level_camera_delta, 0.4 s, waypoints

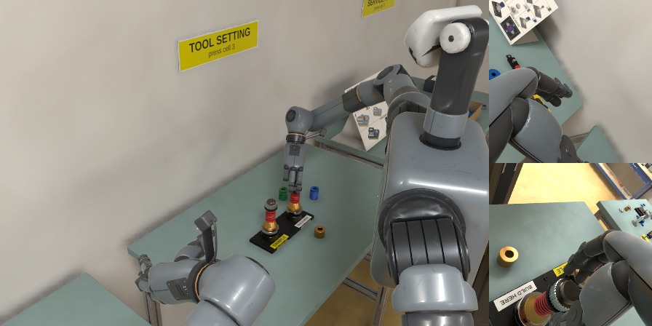R 181 807 1260, -1 100 0, -20 0 -98, 50, tips 17 14 123, 27 80 125, 6 80 125, -13 40 66. L -108 498 567, -3 30 95, 89 -43 16, 96, tips 17 13 122, 29 -106 123, 6 -107 125, -18 -107 121. Base. Camera 1807, 0 50 87, 100 -1 0

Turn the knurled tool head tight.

R500499499500495499500t500499500i500500500m500500500r500500500 L501500499500500500500 B500500500
